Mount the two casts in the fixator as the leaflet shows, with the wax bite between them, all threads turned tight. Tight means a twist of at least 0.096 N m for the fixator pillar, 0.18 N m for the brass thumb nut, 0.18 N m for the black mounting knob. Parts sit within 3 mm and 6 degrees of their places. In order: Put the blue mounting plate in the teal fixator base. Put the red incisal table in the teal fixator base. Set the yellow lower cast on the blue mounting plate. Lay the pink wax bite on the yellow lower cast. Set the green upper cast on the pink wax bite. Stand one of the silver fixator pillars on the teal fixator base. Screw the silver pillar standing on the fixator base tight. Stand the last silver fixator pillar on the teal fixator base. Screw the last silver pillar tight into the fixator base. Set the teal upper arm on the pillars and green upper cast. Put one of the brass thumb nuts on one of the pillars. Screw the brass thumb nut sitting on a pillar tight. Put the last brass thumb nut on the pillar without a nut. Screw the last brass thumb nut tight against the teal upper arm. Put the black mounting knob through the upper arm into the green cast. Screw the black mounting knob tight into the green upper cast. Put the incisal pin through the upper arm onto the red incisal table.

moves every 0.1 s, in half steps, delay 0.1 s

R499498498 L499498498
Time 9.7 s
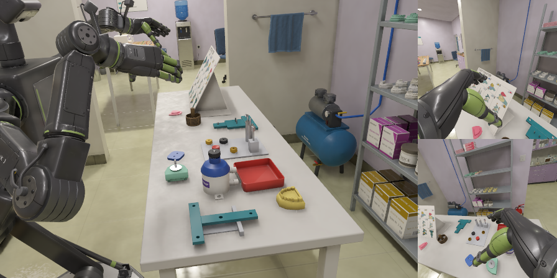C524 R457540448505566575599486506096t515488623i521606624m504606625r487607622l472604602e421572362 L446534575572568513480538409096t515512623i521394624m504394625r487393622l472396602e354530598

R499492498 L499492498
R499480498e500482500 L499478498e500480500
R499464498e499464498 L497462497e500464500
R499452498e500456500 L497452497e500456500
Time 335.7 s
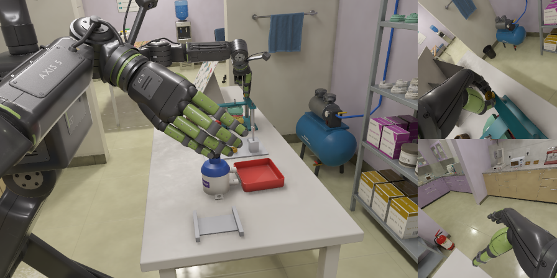C524 R497541362571564529538500408096t515488623i521606624m504606625r487607622l472604602e427538305 L528595573499600501478501402018t517470625i521436625m505437626r491458562l479459556e445543539

Lt497482495i502511497m503506497
Lt498482495i500511497m502507497
Lt497499500i503502500m502499499
Lt498502500i503499500m501498499
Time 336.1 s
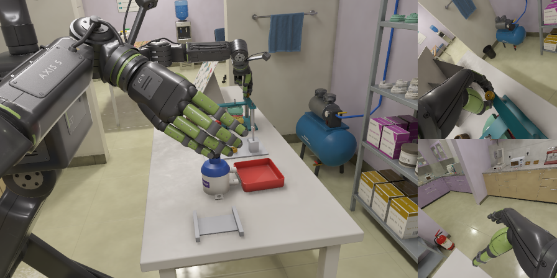C524 R497541362571564529538500408096t515488623i521606624m504606625r487607622l472604602e427538305 L528595573499600501478501402017t509469624i527440624m511435626r491458562l479459556e445543539

Lt498504500i504497500m501496499
Lt500503500i502496500m499497500
Lt506504500i497494500m494499500
Lt512502500i491493500m489504500
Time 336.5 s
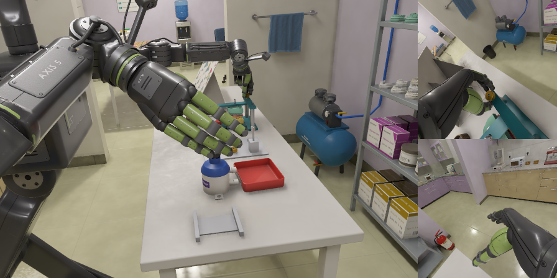C524 R496541362571564529538500408096t515488623i521606624m504606625r487607622l472604602e427538305 L527595573499600501479501402023t507473624i531438625m513431625r491458562l479459556e445543539

Lt514500500i488494500m488507500
Lt510497500i490497500m493507500
Lt504492499i495504500m498507500
Lt499485497i498510499m503509498
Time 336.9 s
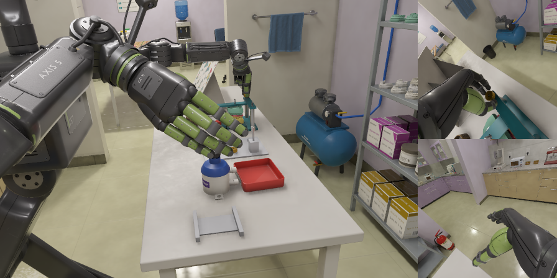C524 R497541362571564529538500408096t515488623i521606624m504606625r487607622l472604602e427538305 L528595573499600501478501402025t522474624i519431625m499437625r491458562l479459556e445543539

Lt497483496i500512498m504509497
Lt493487497i501510498m503505499
Lt493487496i502510497m503504498
Li503510497m503504498
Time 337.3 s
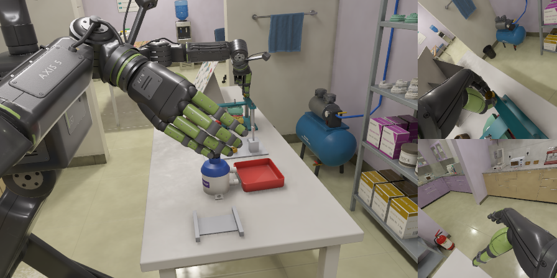C524 R497541362571564529538500408096t515488623i521606624m504606625r487607622l472604602e427538305 L528595573499600501478501402016t521469624i517435625m502441625r491458562l479459556e445543539

Lt493486495i503511497m504504497
Lt494484495i504511497m504504497
Lt494483495i503511497m504504497
Lt495482495i502512497m504505497
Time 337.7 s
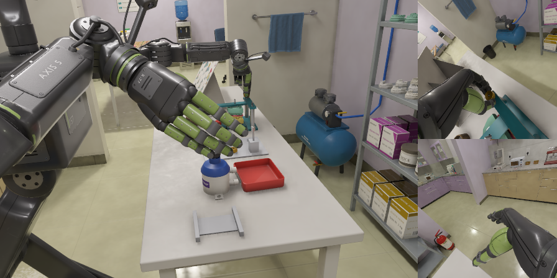C524 R497541362571564529538500408096t515488623i521606624m504606625r487607622l472604602e427538305 L528595573499600501478501402018t516470625i522436625m506437625r491458562l479459556e445543539

Li501512497
Lt499481495
Lt498500500i503501500m501499500
Lt498504500i504497500m501496500
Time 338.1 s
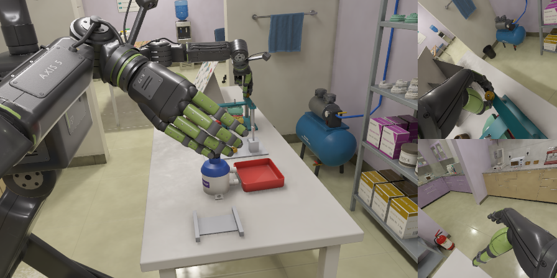C524 R497541362571564529538500408096t515488623i521606624m504606625r487607622l472604602e427538305 L528595573499600501478501402017t508469624i527441625m512434626r491458562l479459556e445543539

Lm500496500
Lt503504500i500495500m496498500
Lt510503500i493493500m491502500
Lt514501500i488493500m488506500
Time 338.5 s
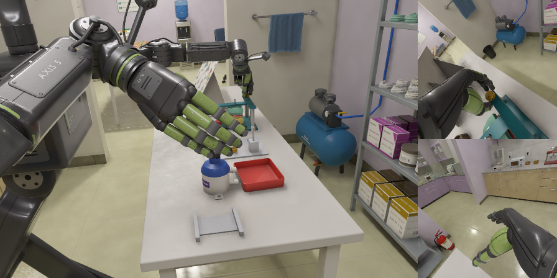C524 R496541362571564529538500408096t515488623i521606624m504606625r487607622l472604602e427538305 L527595573499600501478501402024t508473624i531437625m511430626r491458562l479459556e445543539

Lt513499500i489495500m491507500
Lt506494499i493501500m496507499
Lt500487498i497507499m501508498
Lt497483496i500512498m504510497
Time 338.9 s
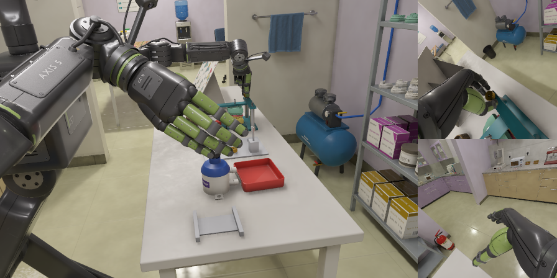C524 R497541362571564529538500408096t515488623i521606624m504606625r487607622l472604602e427538305 L528595573499600501478501402024t523473624i518431625m499437626r491458562l479459556e445543539

Lt493487497i501511498m504506498
hold
Lt493487496i502510498m502504498
Lt494486496i503510498m503504498
